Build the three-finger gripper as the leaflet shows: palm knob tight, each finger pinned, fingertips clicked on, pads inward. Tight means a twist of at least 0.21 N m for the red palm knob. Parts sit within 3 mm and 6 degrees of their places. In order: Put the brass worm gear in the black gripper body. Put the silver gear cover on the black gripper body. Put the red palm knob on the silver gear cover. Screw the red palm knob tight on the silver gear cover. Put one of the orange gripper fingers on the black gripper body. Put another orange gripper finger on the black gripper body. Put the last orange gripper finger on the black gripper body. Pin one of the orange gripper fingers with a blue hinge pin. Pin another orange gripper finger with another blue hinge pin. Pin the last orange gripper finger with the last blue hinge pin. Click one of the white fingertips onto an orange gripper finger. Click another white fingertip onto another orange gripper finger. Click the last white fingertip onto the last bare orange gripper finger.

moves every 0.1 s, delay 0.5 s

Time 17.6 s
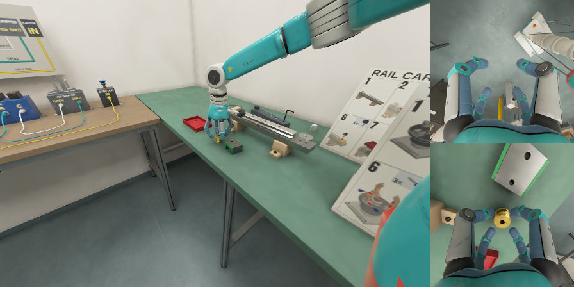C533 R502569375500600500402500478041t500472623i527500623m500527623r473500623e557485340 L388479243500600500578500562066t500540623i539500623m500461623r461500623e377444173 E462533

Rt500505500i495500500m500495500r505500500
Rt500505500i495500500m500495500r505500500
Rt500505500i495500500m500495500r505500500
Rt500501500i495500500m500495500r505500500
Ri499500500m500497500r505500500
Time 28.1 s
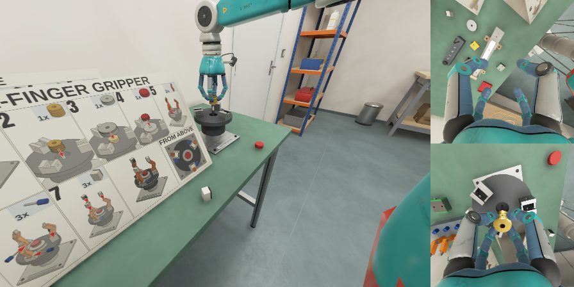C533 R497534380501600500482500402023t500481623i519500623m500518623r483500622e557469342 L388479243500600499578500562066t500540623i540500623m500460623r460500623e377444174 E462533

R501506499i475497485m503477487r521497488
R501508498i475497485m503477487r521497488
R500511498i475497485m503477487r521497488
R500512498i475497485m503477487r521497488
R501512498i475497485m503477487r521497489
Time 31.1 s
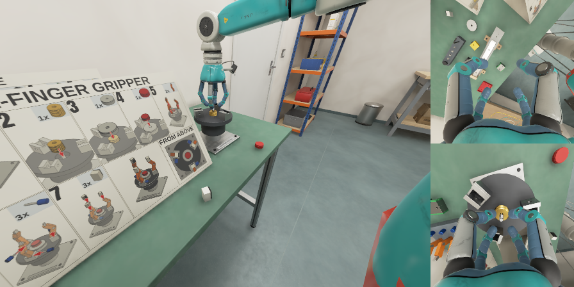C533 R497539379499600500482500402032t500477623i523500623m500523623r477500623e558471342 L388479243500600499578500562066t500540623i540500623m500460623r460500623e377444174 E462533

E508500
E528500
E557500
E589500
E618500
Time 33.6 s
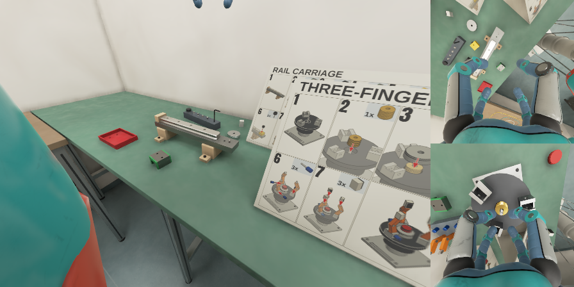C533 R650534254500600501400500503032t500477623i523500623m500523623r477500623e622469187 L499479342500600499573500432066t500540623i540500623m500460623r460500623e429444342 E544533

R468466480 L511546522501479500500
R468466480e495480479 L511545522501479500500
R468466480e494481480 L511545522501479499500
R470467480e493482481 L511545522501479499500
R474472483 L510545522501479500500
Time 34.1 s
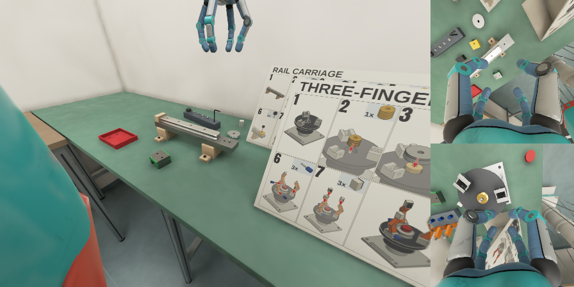C533 R638521246501600501400501503033t500477623i523500623m500523623r477500623e623460173 L504498351500600500590500455066t500540623i540500623m500460623r460500623e432453345 E544533

R480479487 L511545523500479500500
R489488493 L511545523500479499500
R497495498500500501500 L511545522501479499500
R499498499 L511545522501479500500
L511543521501480500500
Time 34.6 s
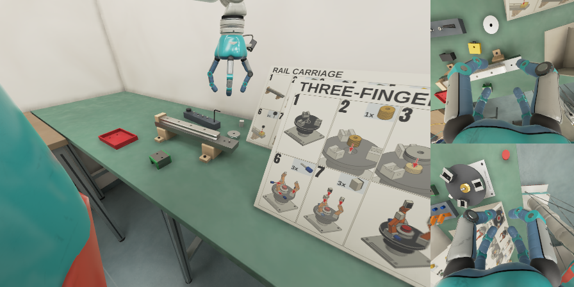C533 R620502234501600501400501503033t500477623i523500623m500523623r477500623e620450161 L510527364500600500600500498066t500540623i540500623m500460623r460500623e441465348 E544533

L509536517501483499500
L506526513501488499500
L503513507501493500500
hold
hold
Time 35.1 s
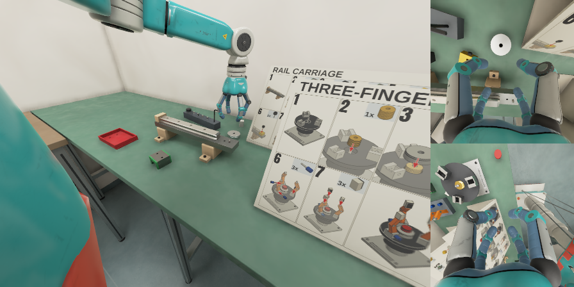C533 R615497230500600501400500503033t500477623i523500623m500523623r477500623e618447157 L516550375500600500594500533066t500540623i540500623m500460623r460500623e454480346 E544533

hold
hold
hold
R499498500
hold
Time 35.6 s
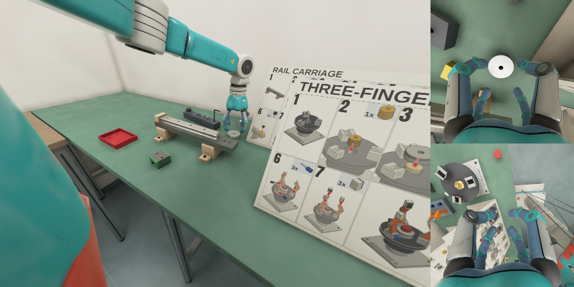C533 R614497230500600501400500503033t500477623i523500623m500523623r477500623e618447157 L519565383499600500584500555066t500540623i540500623m500460623r460500623e463488343 E544533

R499498500 L499498500
hold
hold
hold
L499506501499500499500
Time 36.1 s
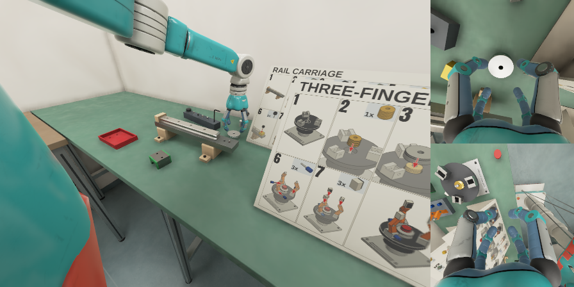C533 R614497231500600500400500503033t500477623i523500623m500523623r477500623e618447158 L519565383499600501584500554066t500540623i540500623m500460623r460500623e463488343 E544533

L498513502
L497515501
L498513500
L499511500
L499509500
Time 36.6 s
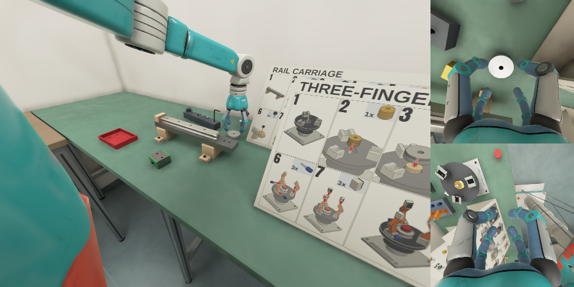C533 R614497231500600500400500503033t500477623i523500623m500523623r477500623e618447158 L519565383499600501584500554066t500540623i540500623m500460623r460500623e463488343 E544533

L500505499
L499501500
hold
hold
L500498499t500496500i496500500m500504500r504500500
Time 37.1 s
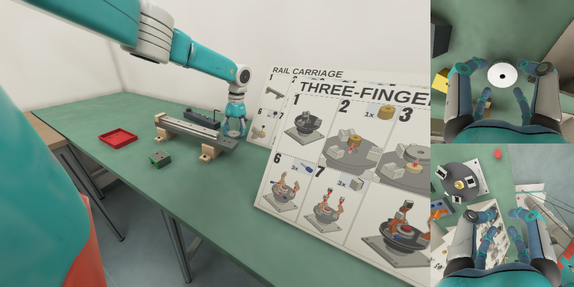C533 R614497231500600500400500503033t500477623i523500623m500523623r477500623e619447158 L519572384500600500584500554066t500540623i540500623m500460623r460500623e466492341 E544533

Lt500495500i495500500m500505500r505500500
Lt500495500i495500500m500505500r505500500
Lt500495500i495500500m500505500r505500500
Lt500495500i495500500m500505500r505500500
Lt500495500i495500500m500505500r505500500
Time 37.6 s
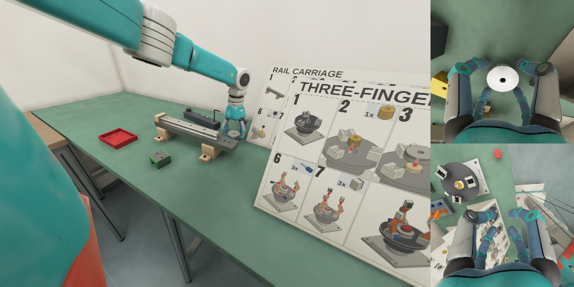C533 R614497231500600500400500503033t500477623i523500623m500523623r477500623e619447158 L518574384500600500584500554066t500540623i540500623m500460623r460500623e467494340 E544533

Lt500494500i495500500m500505500r505500500
Lt500499500i499500500m500501500r505500500
Lt500496498i494500498m500506498r506500498
Lt500490496i486500495m500514495r513500495
Lt500485494i479500492m500521492r520500492
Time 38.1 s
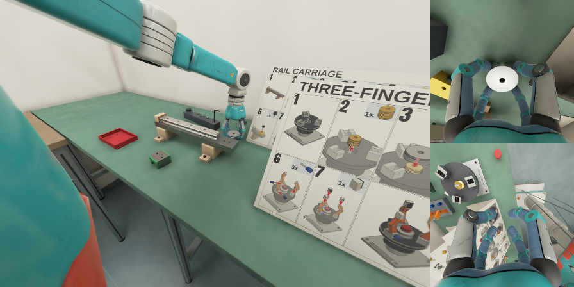C533 R614497231500600500400500503033t500477623i523500623m500523623r477500623e618447158 L519574384500600500584500554053t500533623i533500623m500467623r467500623e467494340 E544533

Lt500485495i479500492m500521492r520500492
L499496499
L499488499
L499478500
L500470500
L500465499
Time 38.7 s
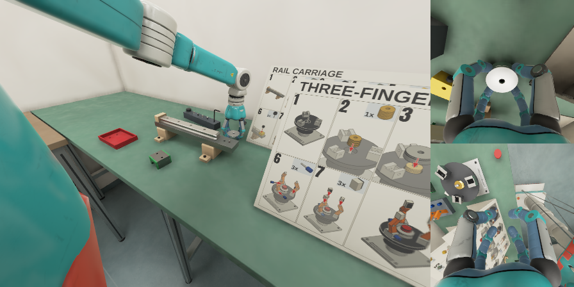C533 R614497231500600500400500503033t500477623i523500623m500523623r477500623e618447158 L519574384500600500584500554048t500530623i531500623m500469623r470500623e467494340 E544533

L500457499
L499450499
L499446499
L499445499
L499445499
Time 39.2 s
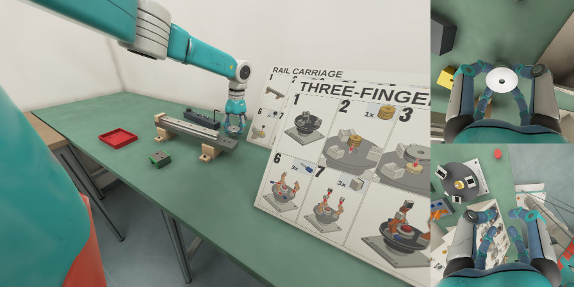C533 R614497231500600500400500503033t500477623i523500623m500523623r477500623e619447158 L519567384500600500584500554047t500530623i531500623m500469623r470500623e464489342 E544533

L499445499
L499445499
L499445499
L500446499
L499447499
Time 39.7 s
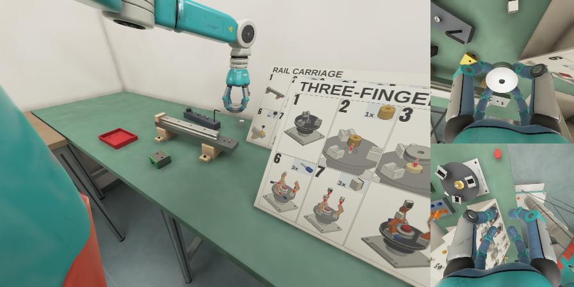C533 R614497231500600500400500503033t500477623i523500623m500523623r477500623e619447158 L519545384500600500584500554047t500530623i530500623m500469623r470500623e458475346 E544533

L499454499
L499463499
L500479499
L499492499
L499498499
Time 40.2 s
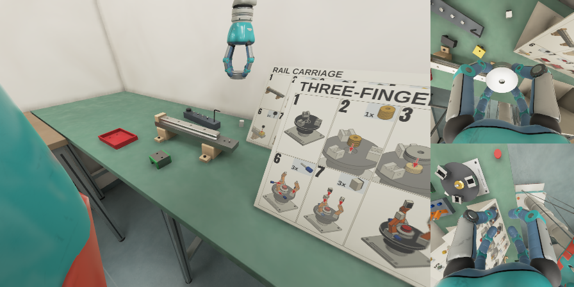C533 R614497231500600500400500503033t500477623i523500623m500523623r477500623e619447158 L519513384500600500584500554047t500530623i530500623m500469623r470500623e456462346 E544533

hold
hold
hold
B499500498
B497500490
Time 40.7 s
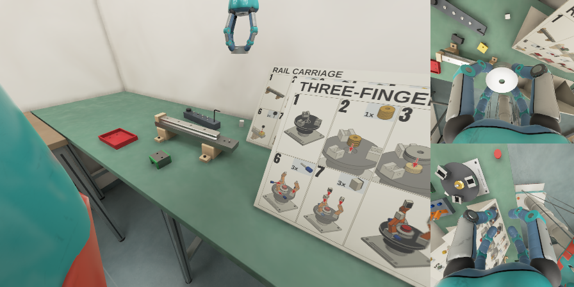C533 R614497231500600500400500503033t500477623i523500623m500523623r477500623e618447158 L519498384500600500584500554047t500530623i530500623m500469623r470500623e458455345 E544533

B494500478
R499498497 L500497497 B490500465
B487499455
L500497498500501500500 B485498446
R499499499 B482496436
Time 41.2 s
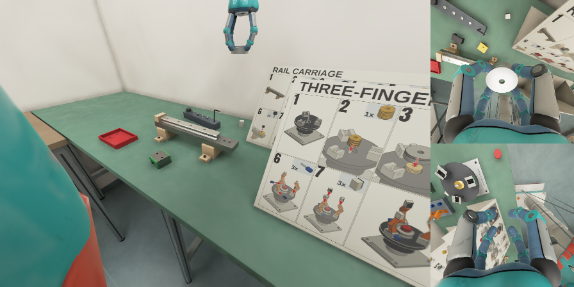C533 R614497231500600500400500503033t500477623i523500623m500523623r477500623e618447158 L519498384500600500584500554047t500530623i530500623m500469623r470500623e458455345 E544533

R500499499500501500500 L501499500 B480495426
B479494414
L500498499 B477493405
R500499499 B477491398
L501498499 B478489396
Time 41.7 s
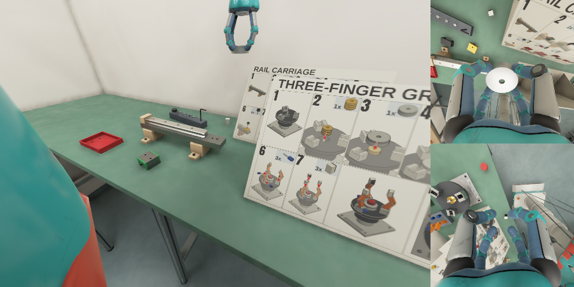C533 R615497231500600501400500503033t500477623i523500623m500523623r477500623e619447158 L519498384500600500584500554047t500530623i530500623m500469623r470500623e459455346 E544533

B480487397
B481485400
B483483406
B485481414
B487479423
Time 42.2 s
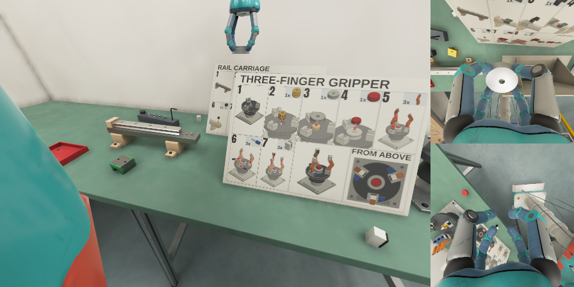C533 R615497230500600501400500504033t500477623i523500623m500523623r477500623e619447157 L519498384500600499584500554047t500530623i530500623m500469623r470500623e459455345 E544533

L499499500 B489478433
R500498501 B492476444
L499498500 B496474460
L500498500 B501473476
B512472482
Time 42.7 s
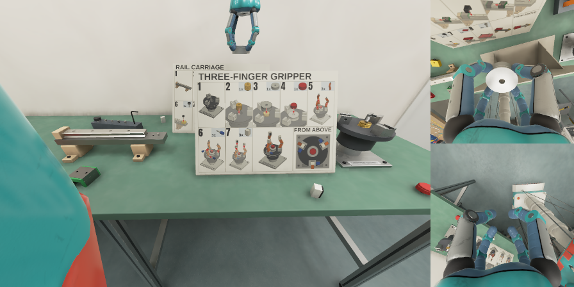C533 R615497230500600501400500504033t500477623i523500623m500523623r477500623e618447157 L520498384500600500584500554047t500530623i530500623m500469623r470500623e459455345 E544533

R501499501 L500499500 B526471482
B539471476
R503501503 B549471464
B556471455
B558470453
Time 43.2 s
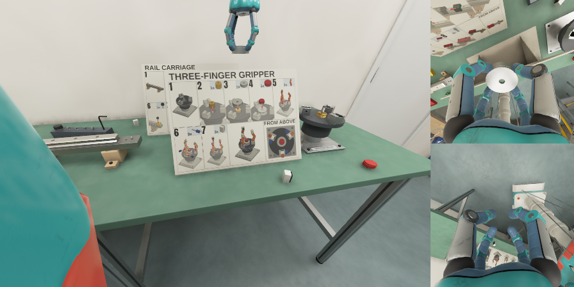C533 R615497230500600501400500504033t500477623i523500623m500523623r477500623e619447158 L519498384500600500584500554047t500530623i530500623m500469623r470500623e459455346 E544533

B556469456
B549468465
B539466479
R497497498500499500500 B526465495
L495496497
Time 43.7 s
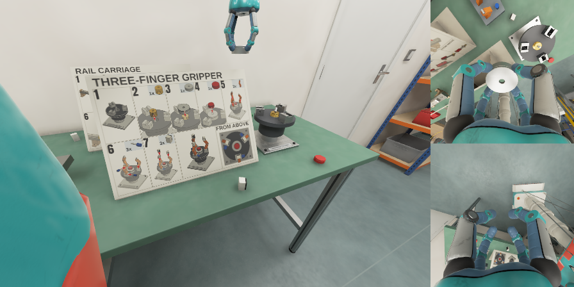C533 R615497230500600500400500504033t500477623i523500623m500523623r477500623e619447157 L519498383500600500584500554047t500530623i530500623m500469623r470500623e459455345 E544533

R496497497 L494496496501499499500
hold
R499498499
L505499500
Li480499493m501521492r520499493
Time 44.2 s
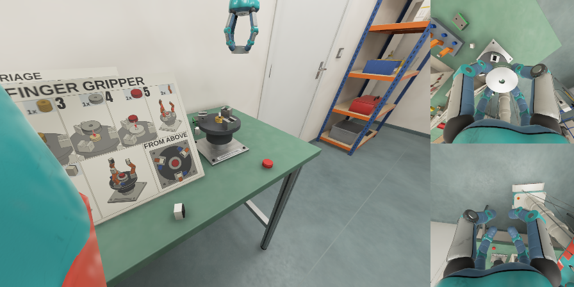C533 R614497230499600500400499503033t500477623i523500623m500523623r477500623e618447157 L519499383500600499584501554047t500530623i530500623m500469623r470500623e457455344 E544533

Li480499493m501521492r520499493
Li480499493m501521492r520499493
Li480499493m501521492r520499493
Li480499493m501521492r520499493
L499500499500499500500i480499493m501521492r520499493 B500500500
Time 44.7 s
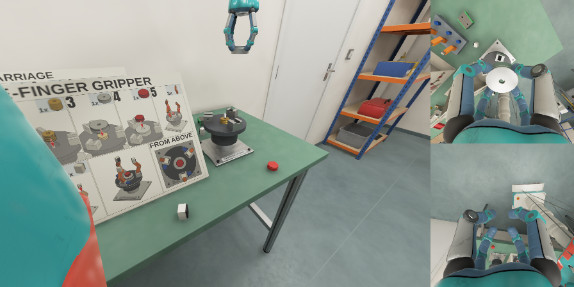C533 R615497231500600500400500503033t500477623i523500623m500523623r477500623e618447158 L519498384500600500584500554047t500530623i530500623m500469623r470500623e457455345 E544533

L494509493500496500500i480499493m501521492r520499493
L491521489500491500500i480499493m501521492r520499493
R499499497 L491530482500488501500i480499493m501521492r520499493
L488532477500486500500i480499493m501521492r520499493
L485536478500485500500i480499493m501521492r520499493
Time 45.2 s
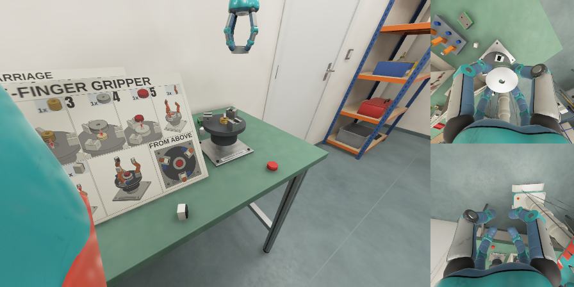C533 R615497231500600500400500503033t500477623i523500623m500523623r477500623e618447158 L519498384500600500584500554047t500530623i530500623m500470623r470500623e458455345 E544533

R499499503 L484538481500484501500i480499493m501521492r520499493
L486538481500484501500i480499493m502521492r520499493
R500498500 L488535479500485500500i480499493m502521492r520499493
L489528481500488500500i480499493m502521492r520499493
L490521486500491500500i480499493m502521492r520499493
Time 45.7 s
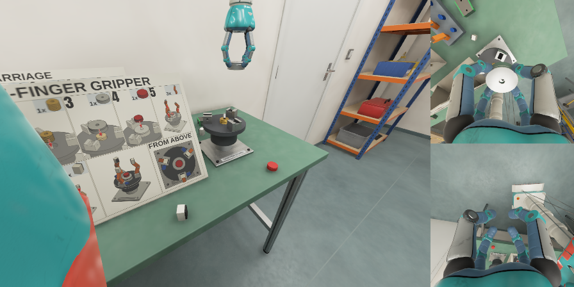C533 R615497230500600500400500503033t500477623i523500623m500523623r477500623e618447157 L515510377500600500574500568047t500530623i530500623m500470623r470500623e449460347 E544533

L495511493499495500500i480499493m502521492r520499493
L498503498499498500500i480499493m502521492r520499493
Li480499493m502521492r520499493
Li480499493m502521492r520499493
L499498499i480499493m502521492r520499493
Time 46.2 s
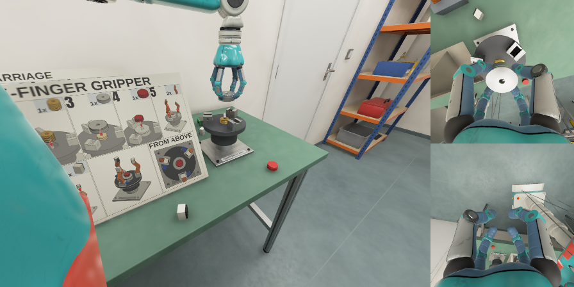C533 R615497231500600500400500503033t500477623i523500623m500523623r477500623e619447158 L508530366499600500553500585047t500530623i530500623m500470623r470500623e439467348 E544533

L500502499i480499493m502521492r520499493
L501506498501500499500i480499493m502521492r520499493
L501508498i480499493m502521492r520499493
L500508498i480499493m502521492r520499493
L500507499i480499493m502521492r520499493
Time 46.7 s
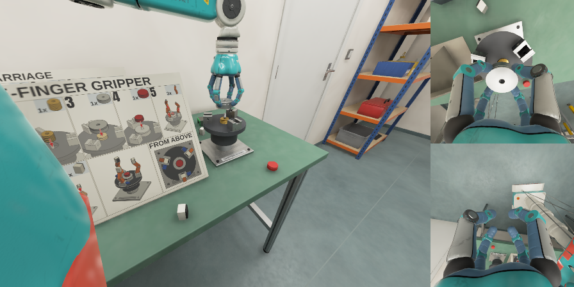C533 R615497231500600500400500503033t500477623i523500623m500523623r477500623e619447158 L507534364499600499548501587047t500530623i530500623m500470623r470500623e438468347 E544533

L500506499i480498493m502521492r520499493
L500506499i480498493m502521492r520498493
L499506499i480498493m502521492r520498493
L499508499i480498493m502521492r520498493
L499509500i480498493m502521492r520498493
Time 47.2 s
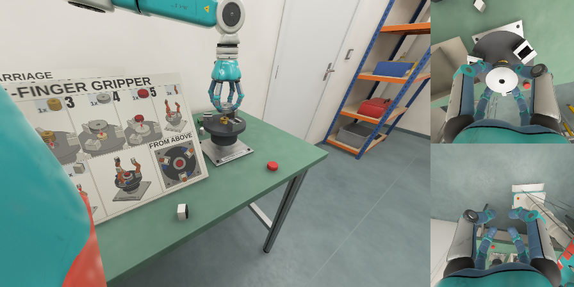C533 R615497231500600500400500503033t500477623i523500623m500523623r477500623e619447158 L507538364500600500549500587047t500530623i530500623m500470623r470500623e438470347 E544533

L500506500i480498493m502521492r520498493
Li480498493m502521492r520498493
L499498499i480498493m502521492r520498493
Li480498493m502521492r520498493
Lt500490497i485499495m502516495r515499495
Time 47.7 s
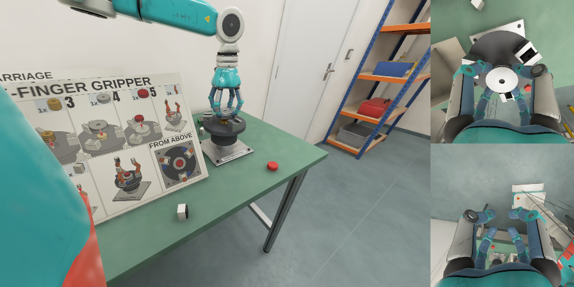C533 R615497231500600500400500503033t500477623i523500623m500523623r477500623e619447158 L507543364500600500549500587047t500530623i530500623m500470623r470500623e439472347 E544533

Lt500496499i495500499m501506499r505500499
Lt500501500i501500500m500499500r499500500
Lt500502500i502500500m500498500r498500500
Lt500503500i503500500m500497500r497500500
Lt500503500i503500500m500497500r497500500
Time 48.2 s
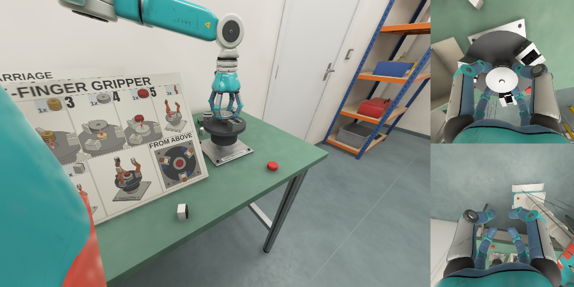C533 R615497231500600500400500503033t500477623i523500623m500523623r477500623e619447158 L507545364500600500549500587047t500530623i530500623m500470623r470500623e439473347 E544533

Li502500500
Lr498500500
Lt500501500i501500500
L500491500r499500500
L500483500
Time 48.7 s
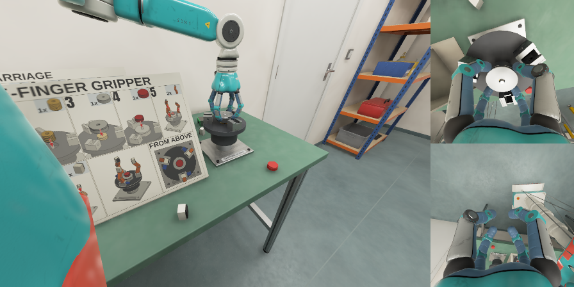C533 R615497231500600500400500503033t500477623i523500623m500523623r477500623e619447158 L507545364500600500548500587052t500533623i533500623m500467623r468500623e439473347 E544533

L499478499
L499478499
L499485499
hold
L500498499
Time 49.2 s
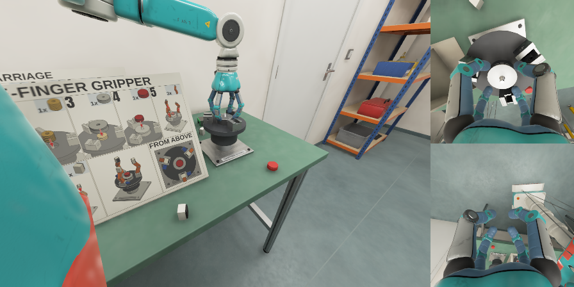C533 R615497231500600500400500503033t500477623i523500623m500523623r477500623e619447158 L508544364500600500548500587057t500535623i535500623m500465623r465500623e439473347 E544533

hold
hold
hold
hold
L500498499
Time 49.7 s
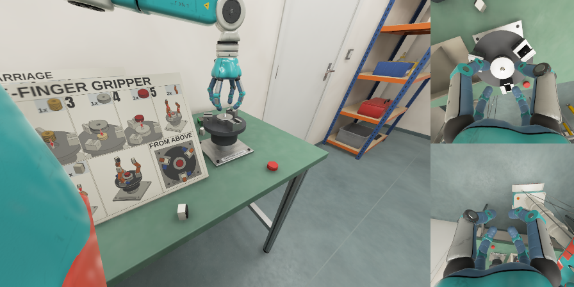C533 R615497231500600500400500503033t500477623i523500623m500523623r477500623e619447158 L507536364500600500548500587057t500535623i535500623m500465623r465500623e438469347 E544533

hold
hold
hold
R499498499 L510491491500501500500t500495500i495500500m500505500r505500500
L522484482500502500500
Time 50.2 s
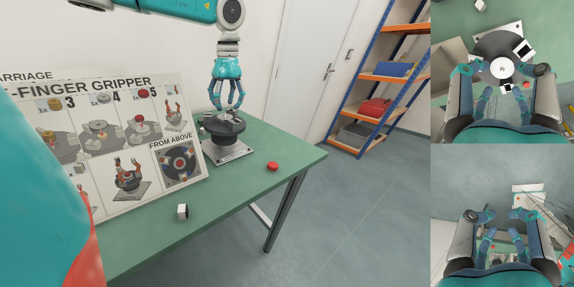C533 R615497231500600500400500503033t500477623i523500623m500523623r477500623e619447158 L508536364500600500548500587057t500535623i535500623m500465623r465500623e438469347 E544533

L532483475500503500500t500495500m500505500r505500500
L536488472500504500500t500498500i498500500m500502500r502500500
L538495470500504500500t500496499i494500499m500507499r506500499e536498498
L538503471500504500500t500498500i498500500m500502500r502500500e539504495
L534515474500504500500t500495499i494500498m500507498r507500498e535511494
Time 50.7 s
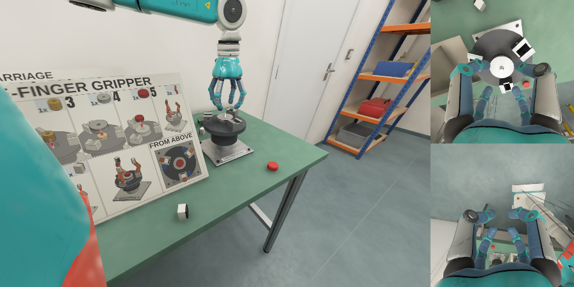C533 R615497231500600500400500503033t500477623i523500623m500523623r477500623e619447158 L509535362500600500549500587056t500534623i535500623m500465623r466500623e440469347 E544533

L529528477500503500500t500500501i500500501m500499500r499500500
L523538482500503499500
L519541485500504499500i502500501
L514544488500504500500t500501500
L512543490501504500500
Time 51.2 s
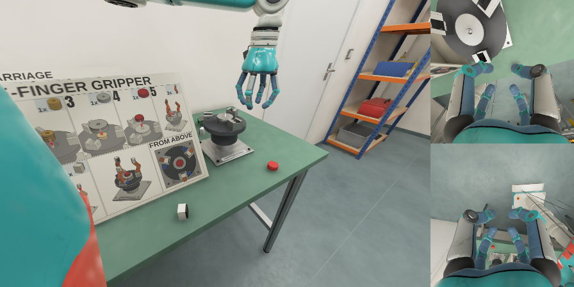C533 R615497231500600500400500503033t500477623i523500623m500523623r477500623e619447158 L529531348499600500555500584042t500528623i528500623m500473623r472500623e457469347 E544533

L509537492501503499500
L506528495500502499500
L502514498
L500504498
hold
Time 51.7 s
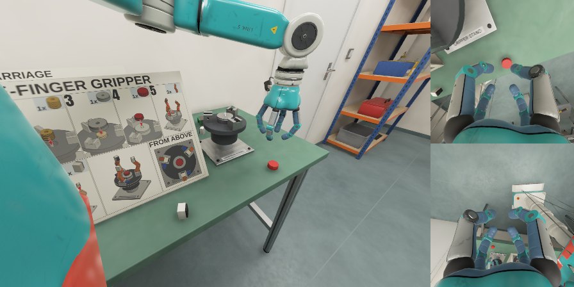C533 R615496231500600500400500503033t500477623i523500623m500523623r477500623e618447158 L541551339499600500560501580042t500528624i528500623m500472623r472500623e471480342 E544533

hold
L500506498
L500514496
L500516496
L499513498
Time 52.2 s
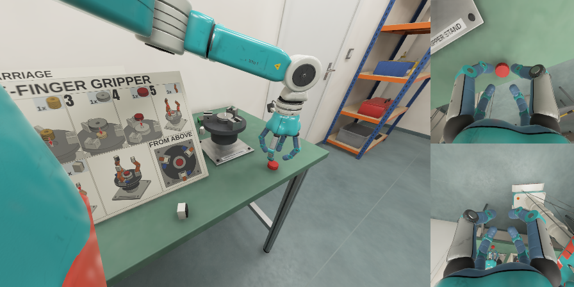C533 R615496231500600500400500503033t500477623i523500623m500523623r477500623e618447158 L544564336500600500563500578043t500528623i528500623m500472623r472500623e475488339 E544533

L499511499
L500510500
L500506500
L499501499
hold
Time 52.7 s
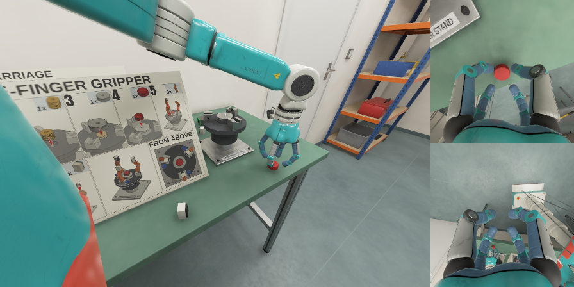C533 R615496231500600500400500503033t500477623i523500623m500523623r477500623e618447158 L544569335500600500563500578043t500528623i528500623m500472623r472500623e476491337 E544533

hold
Lt500496500i496500500m500503500r503500500
Lt500495500i495500500m500504500r504500500
Lt500495500
Lt500495500i495500500m500504500r504500500
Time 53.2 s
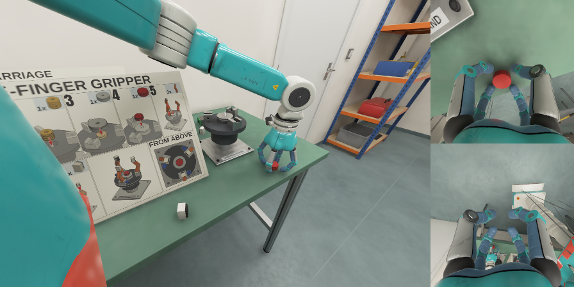C533 R615496231500600500400500503033t500477623i523500623m500523623r477500623e618447158 L544574335500600500563500578043t500528623i528500623m500472623r472500623e477493336 E544533

Lt500495500i495500500m500504500r504500500
Lt500495500i495500500m500504500
L500496500t500495500i495500500m500504500r504500500
L500488500t500499500i499500500m500499500r504500500
L499478499t500495498i494500497m500506498r505500498
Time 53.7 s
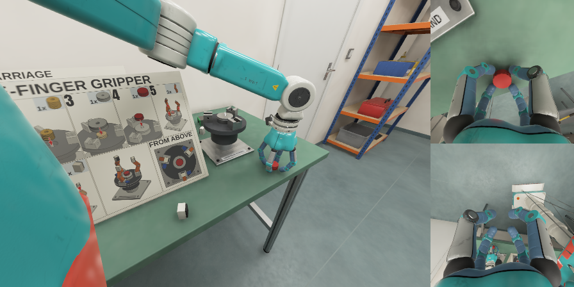C533 R615496231500600500400500503033t500477623i523500623m500523623r477500623e618447158 L544574335500600500563500578036t500524623i524500623m500475623r475500623e477493336 E544533

L499472499t500489494i484500492m500516493r514500493
L500472499t500483491i476500487m500524488r522500488
L499482499t500483491i476500487m500524487r523500488
Lt500485492
Lm500525486r521500489
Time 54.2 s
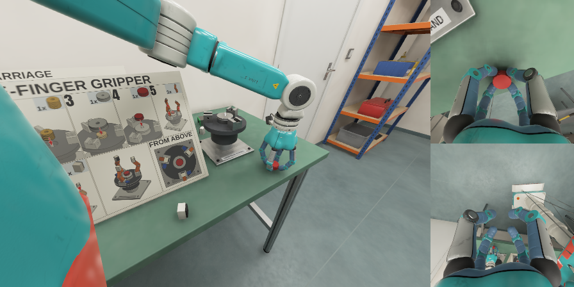C533 R615496231500600500400500503033t500477623i523500623m500523623r477500623e618447158 L544573335500600500563500578028t500519624i521500624m500478623r478500623e477493337 E544533

hold
L499496500500499500500
L496482502500490500500
L492466506500479500500
L488457508500473500500
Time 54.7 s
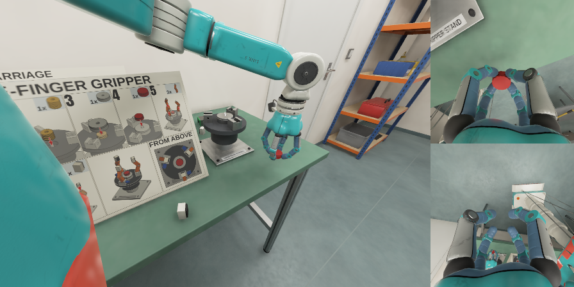C533 R615496231500600500400500503033t500477623i523500623m500523623r477500623e618447158 L544563335500600500563500578025t500517622i519500623m500479623r480500622e475487339 E544533

L486454510500471500500
L484454512500470500500
L481457514500470500500
L475463517500470500500
L470469521500470500500i477499487r521499489
